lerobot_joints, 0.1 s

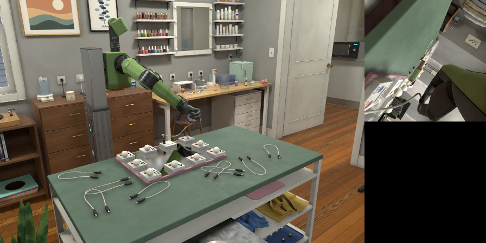R joints -41 83 108 -103 39, 246 -663 955, -61 -79 -9, 79 -60 -11, 1, tips 17 36 123, 16 59 125, 6 44 65, -10 42 58. Torso joints 684. Base. Camera -532 -1949 1415, 46 84 -29, 87 -49 -2
{"j1.pos": -40.7, "j2.pos": 83.3, "j3.pos": 107.6, "j4.pos": -102.9, "j5.pos": 38.6, "grip.pos": 1, "thumb_x.pos": 16.6, "thumb_y.pos": 35.6, "thumb_z.pos": 123.5, "index_x.pos": 15.8, "index_y.pos": 58.9, "index_z.pos": 124.8, "middle_x.pos": 6.4, "middle_y.pos": 43.7, "middle_z.pos": 65.1, "ring_x.pos": -10.0, "ring_y.pos": 41.8, "ring_z.pos": 57.8, "t1.pos": 683.7, "forward.pos": 0.0, "left.pos": 0.0, "turn_left.pos": 0.0}

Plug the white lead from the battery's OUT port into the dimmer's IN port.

{"j1.pos": -41.6, "j2.pos": 83.2, "j3.pos": 105.5, "j4.pos": -104.5, "j5.pos": 31.6, "grip.pos": 0, "thumb_x.pos": 16.3, "thumb_y.pos": 38.7, "thumb_z.pos": 122.6, "index_x.pos": 15.9, "index_y.pos": 55.5, "index_z.pos": 123.5, "middle_x.pos": 6.3, "middle_y.pos": 43.8, "middle_z.pos": 65.4, "ring_x.pos": -10.0, "ring_y.pos": 41.8, "ring_z.pos": 57.9, "t1.pos": 686.7, "forward.pos": 0.1, "left.pos": 0.0, "turn_left.pos": 0.0}
